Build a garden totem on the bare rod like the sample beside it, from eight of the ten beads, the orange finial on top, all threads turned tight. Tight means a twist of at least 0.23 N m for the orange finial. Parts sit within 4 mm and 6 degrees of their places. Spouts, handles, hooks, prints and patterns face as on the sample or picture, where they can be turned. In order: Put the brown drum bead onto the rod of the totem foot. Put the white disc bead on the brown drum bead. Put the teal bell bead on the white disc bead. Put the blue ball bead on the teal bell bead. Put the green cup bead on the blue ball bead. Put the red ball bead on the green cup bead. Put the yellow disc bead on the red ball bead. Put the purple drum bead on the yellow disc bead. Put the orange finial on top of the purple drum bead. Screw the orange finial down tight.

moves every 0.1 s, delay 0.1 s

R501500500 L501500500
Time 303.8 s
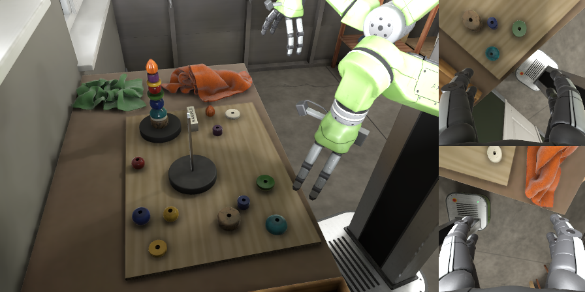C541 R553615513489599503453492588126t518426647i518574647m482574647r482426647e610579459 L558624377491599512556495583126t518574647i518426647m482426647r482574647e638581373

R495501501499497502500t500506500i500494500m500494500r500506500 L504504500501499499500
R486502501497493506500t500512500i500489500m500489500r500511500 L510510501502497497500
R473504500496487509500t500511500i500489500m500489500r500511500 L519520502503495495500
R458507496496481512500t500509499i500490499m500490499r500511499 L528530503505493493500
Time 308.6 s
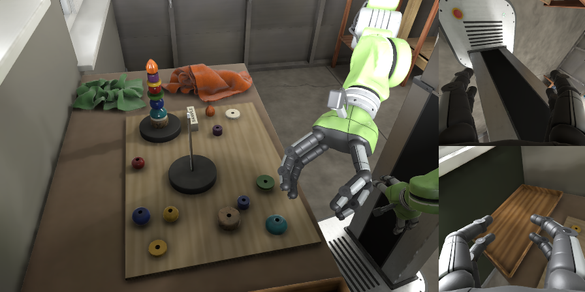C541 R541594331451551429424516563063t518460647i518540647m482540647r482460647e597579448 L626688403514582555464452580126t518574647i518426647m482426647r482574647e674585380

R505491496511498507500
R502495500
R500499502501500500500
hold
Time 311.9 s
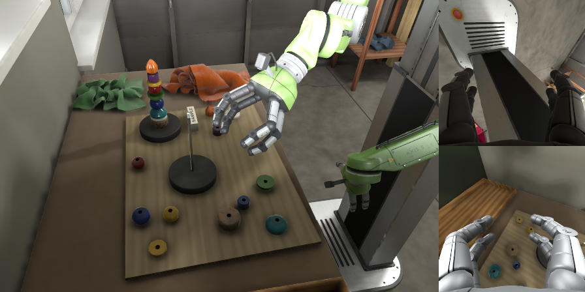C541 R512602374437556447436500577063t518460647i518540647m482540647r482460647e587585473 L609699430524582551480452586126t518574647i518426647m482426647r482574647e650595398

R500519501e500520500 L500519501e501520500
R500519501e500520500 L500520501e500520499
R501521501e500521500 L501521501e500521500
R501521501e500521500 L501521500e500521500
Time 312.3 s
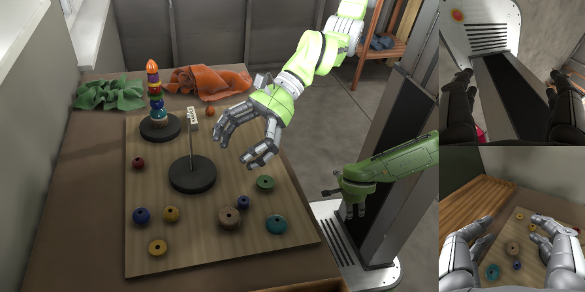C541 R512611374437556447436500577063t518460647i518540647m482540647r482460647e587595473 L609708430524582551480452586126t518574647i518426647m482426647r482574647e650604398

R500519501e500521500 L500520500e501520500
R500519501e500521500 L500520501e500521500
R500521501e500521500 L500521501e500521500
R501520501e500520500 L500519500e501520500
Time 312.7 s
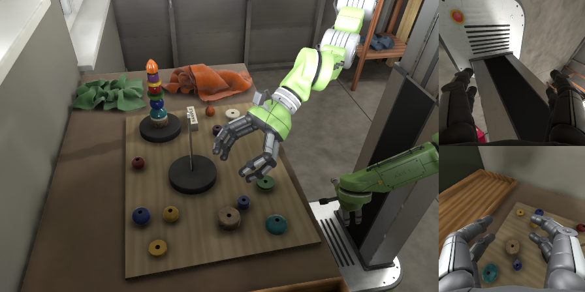C541 R512620374437556447436500577063t518460647i518540647m482540647r482460647e587604473 L609718430524582551480452586126t518574647i518426647m482426647r482574647e650613398

R501519501e500520500 L500519500e501520500
R500520500e500521500 L501520501e500520500
R500520500e500520500 L500521501e500520500
R500519501e500520500 L500520500e500520500
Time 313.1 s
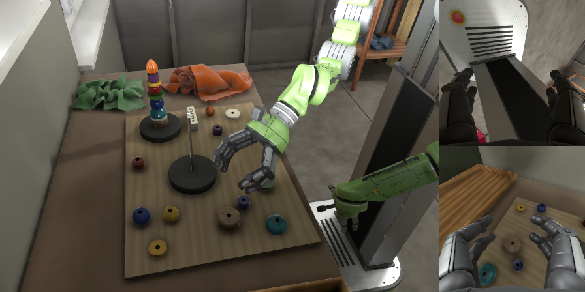C541 R512629374437556447436500577063t518460647i518540647m482540647r482460647e587613473 L609726430524582551480452586126t518574647i518426647m482426647r482574647e650622398

R500519501e500520500 L500519500e500520500
R500519501e500520500 L501519501e501520500
R501519501e500520500 L500519501e501520500
R501520501e500520500 L500520500e500520500
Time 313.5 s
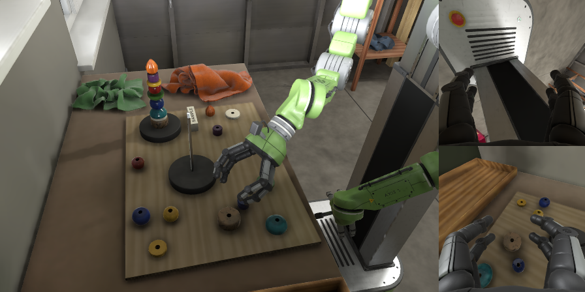C541 R512638374437556447436500577063t518460647i518540647m482540647r482460647e587622473 L609735430524582551480452586126t518574647i518426647m482426647r482574647e650631398

R500518501e500520500 L500519500e501519500
R500514501e499519499 L500515500e503518500
R500509500e499514499 L500509501e503513500
R501504500 L500504501
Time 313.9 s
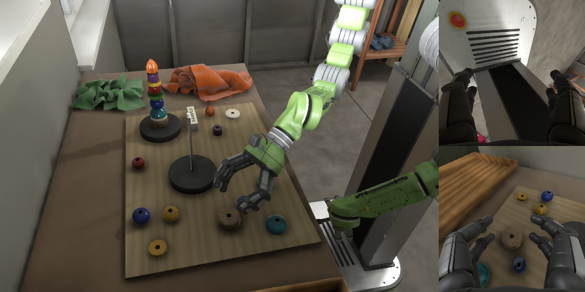C541 R512645374437556447436500577063t518460647i518540647m482540647r482460647e587630473 L609743430524582551480452586126t518574647i518426647m482426647r482574647e650640398

hold
hold
hold
R500500501
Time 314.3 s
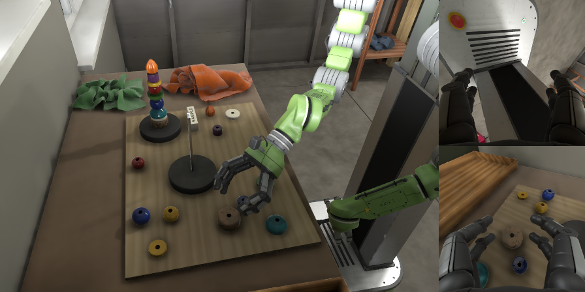C541 R512647374437556447436500577063t518460647i518540647m482540647r482460647e587632473 L609744430524582551480452586126t518574647i518426647m482426647r482574647e651641398

hold
R497505498
R493513494
R493518493
R495520496
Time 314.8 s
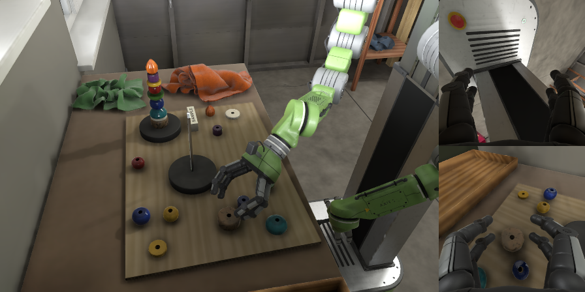C541 R510651372437556447436500577063t518460647i518540647m482540647r482460647e586632471 L609744430524582551480452586126t518574647i518426647m482426647r482574647e651641398

R497518499
R499516500t500502500i500498500m500498500r500502500
R500510501t500507500i500493500m500493500r500507500
R501504501t500512500i500488500m500488500r500512500
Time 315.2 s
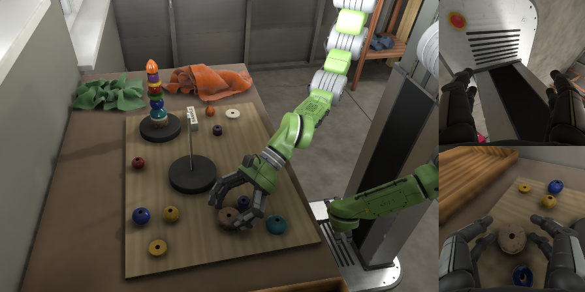C541 R509658371437556447436500577062t518461647i518539647m482539647r482461647e586634471 L609744430524582551480452586126t518574647i518426647m482426647r482574647e651641398

Rt500512500i500488500m500488500r500512500
Rt500512500i500488500
Rt500501499i500498499m500496499r500505499
Rt500501498i500495498m500490497r500511497
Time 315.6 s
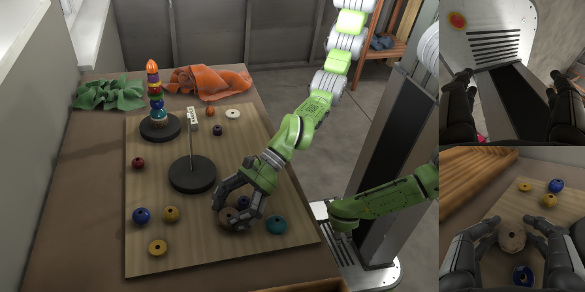C541 R509659371437556447436500577036t518474647i518527647m482533647r482467648e586634471 L609744430524582551480452586126t518574647i518426647m482426647r482574647e651641398

Rt500504497i500491496m500483495r500517495
Rt500508497i500489496m500481495r500519494
Rr500518495
Rt500502500
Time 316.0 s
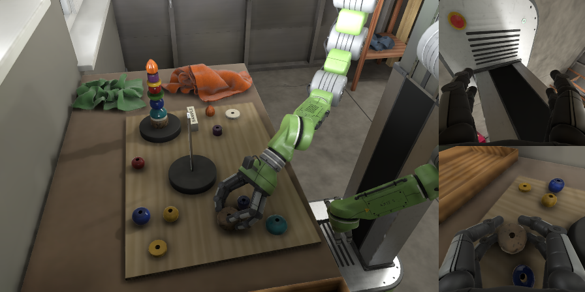C541 R509659371437556447436500577020t518480644i518517643m482532646r482468647e586634471 L609744430524582551480452586126t518574647i518426647m482426647r482574647e651641398

Ri500499500
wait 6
R500499502
hold
hold
hold
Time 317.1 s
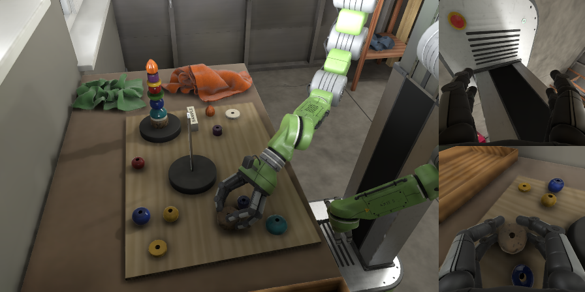C541 R509659371437556447436500577018t518481644i518515642m482532646r482468647e586634471 L609744430524582551480452586126t518574647i518426647m482426647r482574647e651641398

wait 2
R501489501
R500479501
R499468503
R497461507
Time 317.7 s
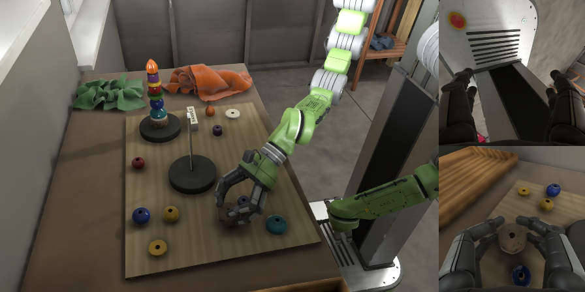C541 R509653372437556447436500577018t518481644i518515642m482532646r482468647e586633471 L609744430524582551480452586126t518574647i518426647m482426647r482574647e651641398

R493455513
R490455517500501500500
R487454521500502500500
R485453524500502500500
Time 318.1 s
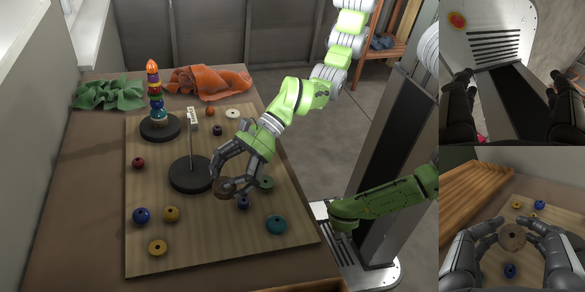C541 R506634377436556447436500577018t518481644i518515642m482532646r482468647e584628471 L609744430524582551480452586126t518574647i518426647m482426647r482574647e651641398

R484454526
R484456527500502500500
R483458529
R482461529500502500500
